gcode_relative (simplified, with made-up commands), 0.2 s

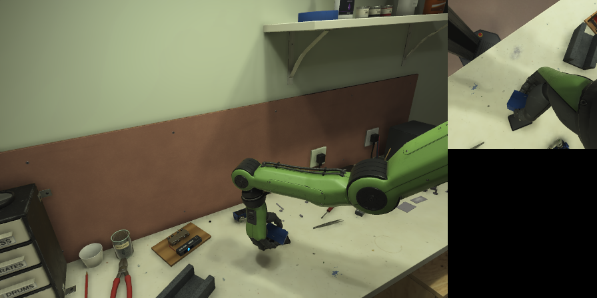R 516 -251 100, -34 -61 -71, 11 73 -68, 34, tips 15 21 124, 21 70 126, 4 70 126, -13 70 122. Camera 346 354 652, 43 -81 -40, -89 -45 -6

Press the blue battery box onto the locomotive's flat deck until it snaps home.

G91 G1 X-6.8 Y-4.5 Z-3.6 A2.2 B3.5 C7.0 S19.7
